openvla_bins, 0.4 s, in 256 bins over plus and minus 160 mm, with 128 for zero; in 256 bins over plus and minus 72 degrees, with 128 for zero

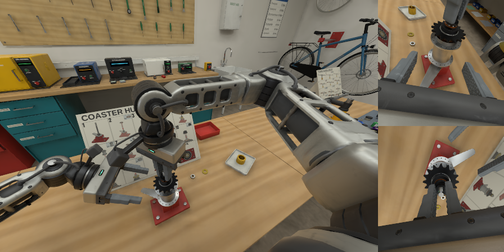R -67 128 341, 0 83 56, -88 -27 39, 16. L -142 171 372, 93 28 25, 6 56 -83, 80. Base. Camera 475, 0 -83 -56

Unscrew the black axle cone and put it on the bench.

127 128 128 128 55 78 0 128 128 128 128 128 128 185 128 128 128
